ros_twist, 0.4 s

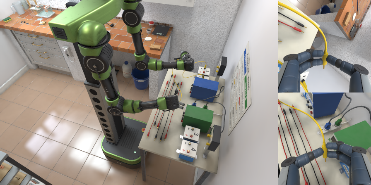R 473 7 168, 42 51 -75, 89 -37 25, 5, tips 0 -11 127, 12 12 130, -12 11 130. L 394 458 200, -23 64 -73, -33 65 68, 5, tips 0 12 128, 12 -10 129, -12 -10 130. Base. Camera 515 -781 1180, -26 60 -76, 94 35 -4

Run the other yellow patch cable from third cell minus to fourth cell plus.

right_twist: {linear: {x: -0.003, y: -0.096, z: 0.003}, angular: {x: 0.22, y: -0.06, z: -0.08}}
right_gripper: {position: 0.000}
right_thumb: {thumb_x: 0.000, thumb_y: 0.000, thumb_z: 0.000}
right_index: {index_x: 0.000, index_y: 0.000, index_z: 0.000}
right_middle: {middle_x: 0.000, middle_y: 0.000, middle_z: 0.000}
left_twist: {linear: {x: 0.011, y: -0.123, z: 0.041}, angular: {x: 0.37, y: 0.37, z: -0.51}}
left_gripper: {position: 0.000}
left_thumb: {thumb_x: 0.000, thumb_y: 0.000, thumb_z: 0.000}
left_index: {index_x: 0.000, index_y: 0.000, index_z: 0.000}
left_middle: {middle_x: 0.000, middle_y: 0.000, middle_z: 0.000}
cmd_vel: {linear: {x: 0.000, y: 0.000}, angular: {z: 0.000}}
